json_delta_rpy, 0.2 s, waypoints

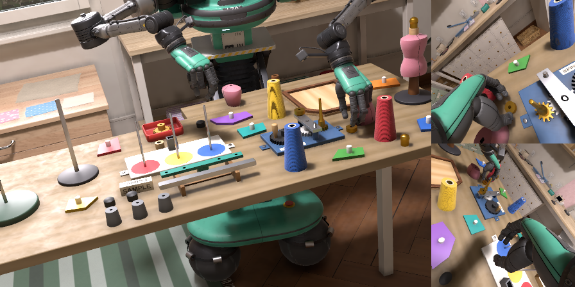R 517 -135 140, 0 0 -100, 71 71 0, 30, tips 15 24 125, 24 69 125, 6 69 126, -10 40 66, -22 39 60. L 638 233 44, 0 -2 -100, -97 -25 1, 34, tips 15 -22 124, 24 -71 126, 6 -71 125, -10 -40 66, -22 -39 60. Camera 2001 -187 671, -91 4 -42, 11 98 -14

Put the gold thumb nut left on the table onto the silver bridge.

{"right": {"position": {"x": 0.0, "y": 0.1, "z": 0.0}, "thumb": {"thumb_x": -0.3, "thumb_y": -0.5, "thumb_z": -0.4}, "middle": {"middle_x": 0.0, "middle_y": -0.1, "middle_z": 0.0}, "ring": {"ring_x": 0.0, "ring_y": 0.0, "ring_z": -0.4}, "little": {"little_x": 0.2, "little_y": 0.0, "little_z": 0.1}}, "left": {"position": {"x": -2.3, "y": 2.2, "z": -11.2}, "thumb": {"thumb_x": 0.2, "thumb_y": -0.3, "thumb_z": 0.0}, "index": {"index_x": 0.0, "index_y": 0.1, "index_z": 0.0}, "middle": {"middle_x": 0.0, "middle_y": -0.1, "middle_z": 0.0}, "ring": {"ring_x": -0.1, "ring_y": 0.0, "ring_z": -0.1}, "little": {"little_x": 0.3, "little_y": 0.1, "little_z": 0.0}}}
